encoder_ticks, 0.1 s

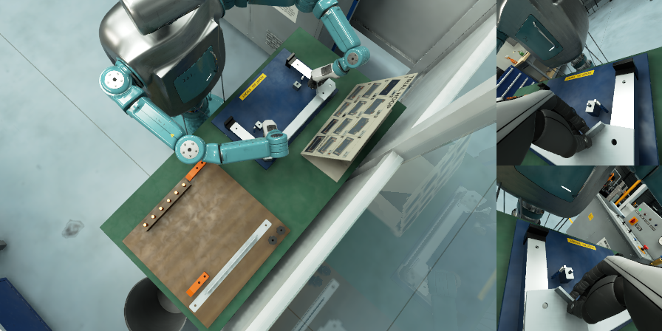R joints 84 4 -79 56 107 -87 -86, 485 25 89, 4 -2 -100, -72 69 -4, 0, tips 15 39 124, 21 53 125, 4 53 125. L joints 92 49 -94 66 120 -96 -117, 487 340 89, 4 4 -100, 67 74 5, 0, tips 15 -39 124, 22 -53 126, 4 -54 125. Torso joints 284. Base. Camera 679 -309 1201, -15 17 -97, 74 67 0
3008,2090,1149,2687,3270,1058,1070,0,15,39,124,21,53,125,4,53,125,3097,2606,977,2793,3416,960,717,0,15,-39,124,22,-53,126,4,-54,125,284,0,0,2048

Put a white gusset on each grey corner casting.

3005,2089,1147,2688,3266,1062,1069,0,15,51,120,20,47,123,4,49,123,3093,2607,977,2798,3413,966,719,0,17,-52,119,21,-44,122,4,-51,124,284,0,0,2048
